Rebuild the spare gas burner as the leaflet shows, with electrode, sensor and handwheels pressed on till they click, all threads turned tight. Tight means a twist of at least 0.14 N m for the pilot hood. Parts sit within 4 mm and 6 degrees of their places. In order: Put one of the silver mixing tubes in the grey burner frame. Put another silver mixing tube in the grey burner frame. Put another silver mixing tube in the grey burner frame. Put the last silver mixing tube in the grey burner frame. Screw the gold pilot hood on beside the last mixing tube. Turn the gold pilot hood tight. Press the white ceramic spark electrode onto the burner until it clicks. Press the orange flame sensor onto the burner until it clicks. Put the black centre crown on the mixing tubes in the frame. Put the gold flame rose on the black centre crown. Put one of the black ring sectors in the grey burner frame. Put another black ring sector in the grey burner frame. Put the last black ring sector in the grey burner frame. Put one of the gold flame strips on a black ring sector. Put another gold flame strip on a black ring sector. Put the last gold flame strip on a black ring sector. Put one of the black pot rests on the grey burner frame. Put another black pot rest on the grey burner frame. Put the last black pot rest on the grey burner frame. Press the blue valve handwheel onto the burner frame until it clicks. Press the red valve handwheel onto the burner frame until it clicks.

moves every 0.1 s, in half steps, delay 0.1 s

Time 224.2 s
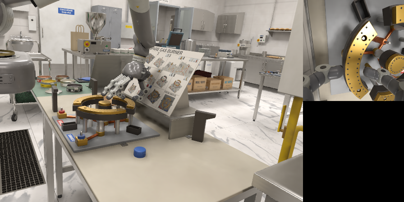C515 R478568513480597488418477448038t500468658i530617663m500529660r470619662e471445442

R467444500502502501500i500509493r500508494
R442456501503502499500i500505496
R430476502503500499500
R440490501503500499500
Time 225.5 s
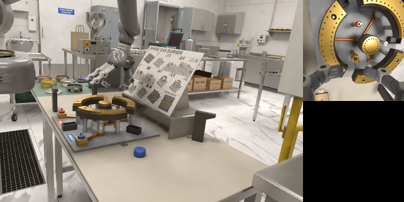C515 R461559514481598491417479448053t500462665i530617664m500538668r470620661e465434440

Rt500448511i500474514m500552510r500471516
Rt500464504r500479511
Rt500478497r500488505
Rt500490497i500498500m500505499
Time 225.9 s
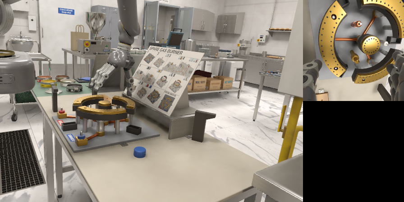C515 R461559514481598491417479448152t500412677i530591678m500589678r470592678e465434440

hold
R498500503t500501499i500495500m500496500r500495500
R493498515t500511499i500488500m500488500r500487500
R485498531i500488500r500488500
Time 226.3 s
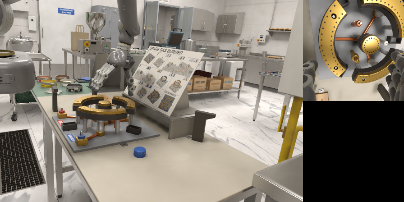C515 R461559515481598491417479448149t500413676i530585678m500585679r470585678e464435441

R471498555503500499500t500510500i500489500m500490500r500489500
R464496574t500508500i500489500m500489500r500489500
R457494584506502499500t500507500i500489500m500489500r500488500
R456494590507502497500t500506500i500489500m500489500r500489500
